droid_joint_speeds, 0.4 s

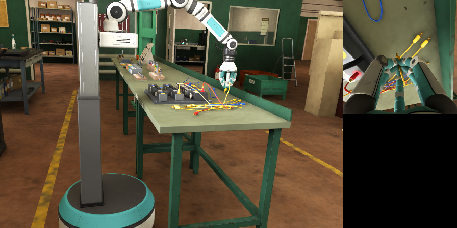R joints 6 69 62 0 49 71, 735 -72 965, 0 0 -100, 22 -98 0, 7, tips 0 -15 146, 11 -5 146, 6 8 147, -6 8 148, -12 -6 147. Torso joints 893. Base. Camera -78 -1717 1259, 26 93 -26, 97 -26 4

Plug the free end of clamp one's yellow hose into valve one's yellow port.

[-0.25, -0.62, 0.78, 0.00, -0.16, 0.60, 1.00, 0.000, 0.019, 0.009, 0.000, 0.000, 0.000, 0.011, 0.011, 0.010, -0.021, 0.018, 0.016, 0.000, 0.000, 0.000, 0.000, 0.000, 0.000, 0.000]
